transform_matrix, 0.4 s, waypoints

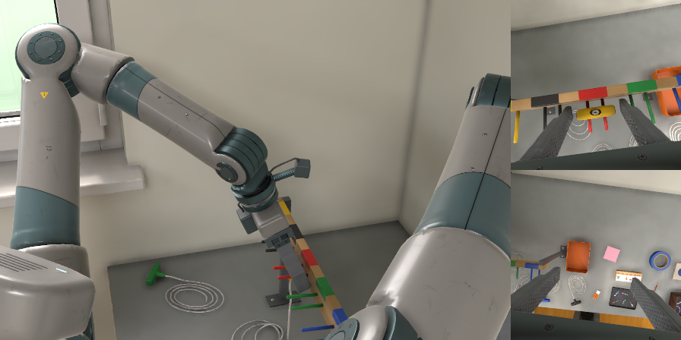R 570 15 463, 0 0 -100, 0 -100 0, 128. L 476 389 253, 38 1 -93, 2 -100 0, 85. Camera 192 -503 1009, 20 84 -51, 97 -23 0
right matrix: 1.000 -0.001 -0.001 0.570 -0.001 -1.000 -0.002 0.015 -0.001 0.002 -1.000 0.463; gripper: 0.128
left matrix: 0.925 0.024 0.379 0.476 0.021 -1.000 0.011 0.389 0.379 -0.002 -0.926 0.253; gripper: 0.085

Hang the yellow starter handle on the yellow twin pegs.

right matrix: 1.000 -0.001 0.000 0.570 -0.001 -1.000 0.000 0.015 0.000 0.000 -1.000 0.463
left matrix: 0.926 0.024 0.377 0.476 0.021 -1.000 0.010 0.389 0.377 -0.001 -0.926 0.253; gripper: 0.049
